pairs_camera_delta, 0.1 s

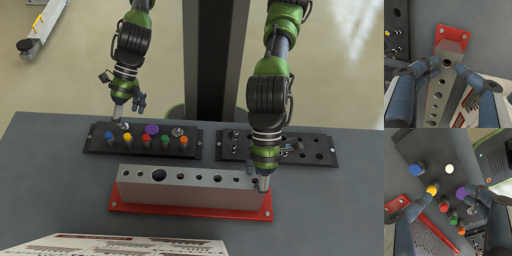R -178 -33 1009, 0 64 77, 47 -68 57, 55, tips 0 -36 146, 12 35 147, -12 35 147. L 154 119 838, -1 58 81, 7 81 -58, 23, tips 0 21 145, 12 -20 147, -12 -20 147. Base. Camera 861, 0 -64 -77

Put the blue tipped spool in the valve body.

R: position x=+0 y=+0 z=+0 rotation rx=-0.1 ry=+0.0 rz=+0.0 grip=+1 thumb thumb_x=+0 thumb_y=+0 thumb_z=+0 index index_x=+0 index_y=+0 index_z=+0 middle middle_x=+0 middle_y=+0 middle_z=+0 | L: position x=+3 y=-10 z=-5 grip=-1 thumb thumb_x=+0 thumb_y=-1 thumb_z=+0 index index_x=+0 index_y=+0 index_z=+0 middle middle_x=+0 middle_y=+1 middle_z=+0 | base forward=+0 left=+0 turn_left=+0.0
